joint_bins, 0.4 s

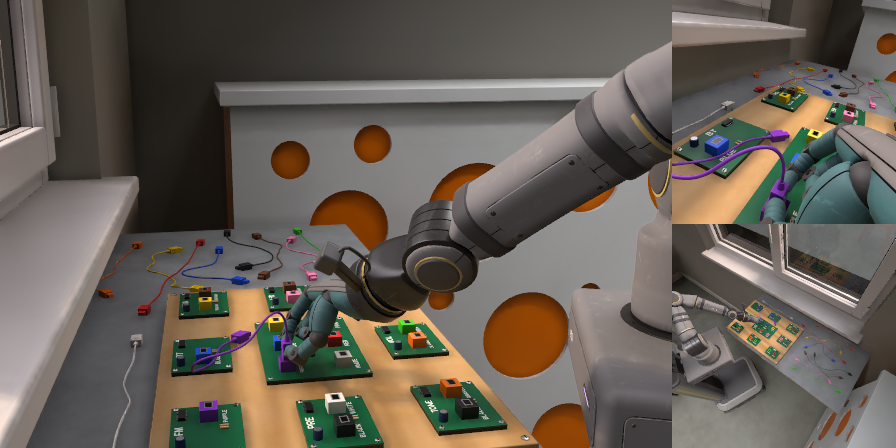R joints -95 59 -67 134 41 0 86, 465 87 837, 56 19 -81, 43 -90 8, 3, tips 16 28 90, 16 49 91, 5 37 53. Torso joints 509. Base. Camera 261 772 1133, 21 -95 -22, -98 -21 -1

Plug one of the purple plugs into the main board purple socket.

131 130 132 127 129 126 129 0 128 128 128 128 128 128 128 128 128 128 128 128 128
